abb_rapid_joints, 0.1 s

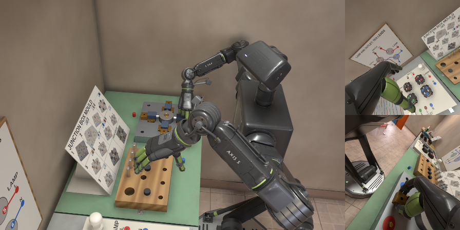R joints 107 90 -126 118 -62 60 102, 292 -313 69, 0 0 -100, -2 100 0, 28, tips 16 25 124, 24 68 125, 7 68 125, -10 43 56, -22 42 51. L joints 12 114 31 102 112 -89 24, 351 389 471, 0 0 -100, -100 0 0, 96, tips 15 12 123, 21 -106 124, 4 -106 125, -13 -107 122, -28 -104 102. Torso joints 422. Base. Camera 278 1019 1173, 6 -77 -63, -99 -10 3
T_ROB_R: MoveAbsJ [107.0,90.5,-126.4,118.3,-61.6,59.9,102.3], vmax, fine, tool0;
T_ROB_R: g_MoveTo 28.2;
T_ROB_R: Set_thumb [15.7,25.0,124.0];
T_ROB_R: Set_index [23.7,68.1,125.4];
T_ROB_R: Set_middle [6.8,68.1,125.2];
T_ROB_R: Set_ring [-10.0,42.5,55.8];
T_ROB_R: Set_little [-21.8,41.7,51.3];
T_ROB_L: MoveAbsJ [12.3,114.1,30.5,102.5,112.2,-88.8,23.7], vmax, fine, tool0;
T_ROB_L: g_MoveTo 96.0;
T_ROB_L: Set_thumb [15.0,12.0,123.1];
T_ROB_L: Set_index [21.1,-105.6,124.2];
T_ROB_L: Set_middle [4.0,-106.2,125.3];
T_ROB_L: Set_ring [-12.6,-106.9,121.5];
T_ROB_L: Set_little [-28.2,-104.4,102.2];
Set_torso [421.8];
Set_base [0.0,0.0,0.0];

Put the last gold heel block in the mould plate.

T_ROB_R: MoveAbsJ [106.5,90.2,-126.7,118.0,-61.6,59.2,101.9], vmax, fine, tool0;
T_ROB_R: g_MoveTo 13.7;
T_ROB_R: Set_thumb [18.1,51.5,114.9];
T_ROB_R: Set_index [21.8,53.1,121.1];
T_ROB_R: Set_middle [6.0,54.2,120.0];
T_ROB_R: Set_ring [-10.4,42.1,56.2];
T_ROB_R: Set_little [-21.4,41.7,51.4];
Set_base [0.0,0.1,0.0];
